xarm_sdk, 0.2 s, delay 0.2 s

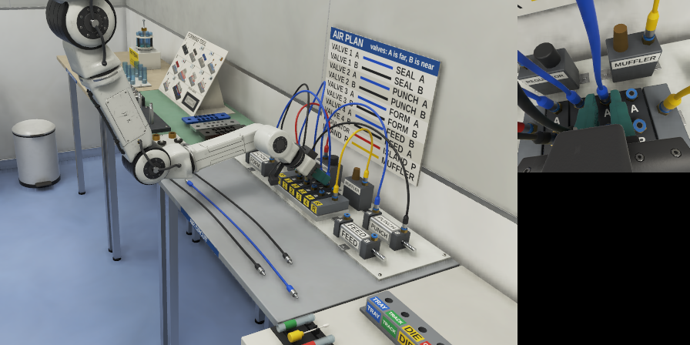R 912 -276 937, 72 -32 -61, -41 -91 -1, 20. Base. Camera -377 -982 1615, 73 53 -42, 61 -79 5
arm.set_servo_cartesian([911.6, -275.9, 936.9, -179.5, -52.2, -24.8])
arm.set_gripper_position(177)
base.move(0.0, 0.0, 0.0)

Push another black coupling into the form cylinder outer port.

arm.set_servo_cartesian([839.8, -229.5, 972.3, -169.6, -45.8, -36.1])
